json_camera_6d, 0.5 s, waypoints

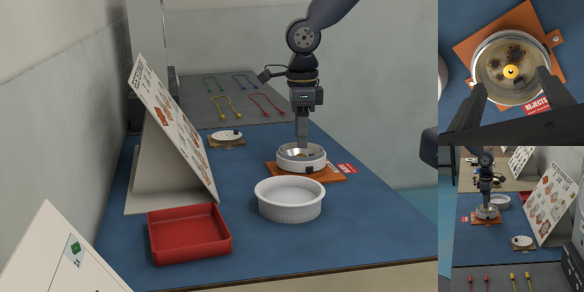R 186 -20 965, 5 94 33, 10 -34 94, 65. Base. Camera 1225, -5 -94 -34
{"arm": {"position": [0.186, -0.020, 0.965], "rotation": [-0.993, 0.012, 0.114, 0.103, -0.338, 0.936], "gripper": 0.065}, "base": [0.000, 0.000, 0.000]}

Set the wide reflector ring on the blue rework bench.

{"arm": {"position": [0.187, 0.005, 0.974], "rotation": [-0.994, 0.013, 0.111, 0.100, -0.338, 0.936], "gripper": 0.065}, "base": [0.000, 0.000, 0.000]}
